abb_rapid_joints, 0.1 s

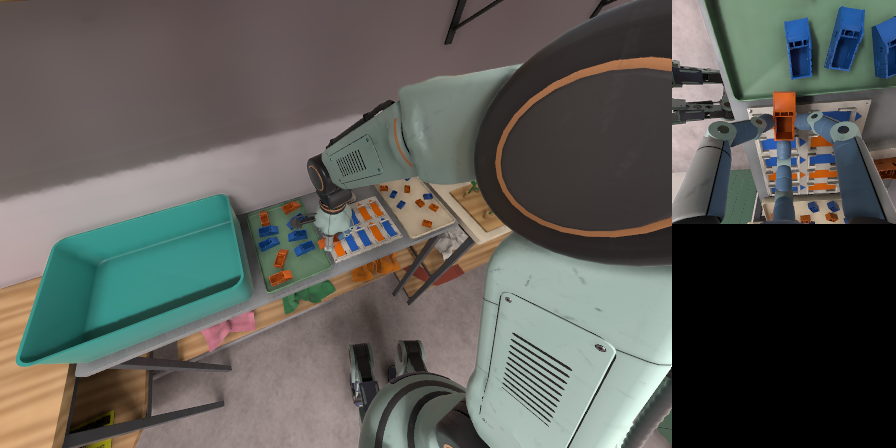R joints -27 14 113 -7 43 46, 368 196 52, 0 1 -100, 97 -25 0, 26, tips 0 -21 146, 19 11 146, -18 11 146. Torso joints 174. Camera 50 206 592, 56 -3 -83, -6 -100 0
MoveAbsJ [-27.1,13.7,113.1,-6.8,43.3,46.4], vmax, fine, tool0;
g_MoveTo 26.2;
Set_thumb [0.0,-20.6,146.3];
Set_index [18.6,10.9,146.1];
Set_middle [-18.3,10.6,145.8];
Set_torso [174.3];

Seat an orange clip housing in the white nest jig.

MoveAbsJ [-20.9,14.4,111.0,-5.3,44.1,61.6], vmax, fine, tool0;
g_MoveTo 11.3;
Set_thumb [0.0,-16.6,144.9];
Set_index [14.2,8.3,143.9];
Set_middle [-14.2,8.2,143.9];
